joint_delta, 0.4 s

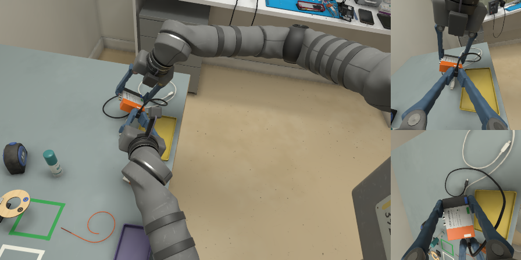R joints 51 58 -51 97 -153 88 87, 639 -403 905, 48 -6 -87, -86 -19 -47, 64. L joints 41 -9 -52 71 -144 42 -60, 592 -313 920, 38 -85 -36, -87 -20 -46, 9. Camera 400 174 1500, 4 -64 -77, -97 -20 11

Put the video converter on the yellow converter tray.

R498501501509503499501488 L494516500535489514514492
